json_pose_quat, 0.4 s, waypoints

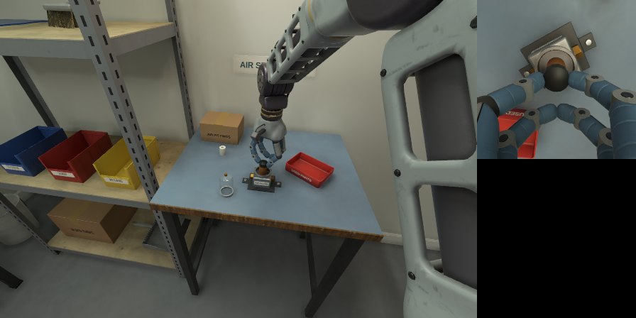R 862 201 95, 1 0 -100, 44 90 0, 21, tips 18 -18 147, 18 18 147, -18 6 142, -18 -6 142. Camera 325 204 505, 78 13 -61, 16 -99 0
{"arm": {"position": [0.862, 0.201, 0.095], "rotation": [0.003, 0.224, 0.974, 0.001], "gripper": 0.021, "thumb": [0.018, -0.018, 0.147], "index": [0.018, 0.018, 0.147], "middle": [-0.018, 0.006, 0.142], "ring": [-0.018, -0.006, 0.142]}}

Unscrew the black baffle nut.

{"arm": {"position": [0.861, 0.220, 0.096], "rotation": [0.003, -0.246, 0.969, 0.002], "gripper": 0.006, "thumb": [0.018, -0.004, 0.141], "index": [0.018, 0.000, 0.139], "middle": [-0.018, 0.002, 0.140], "ring": [-0.018, -0.001, 0.140]}}
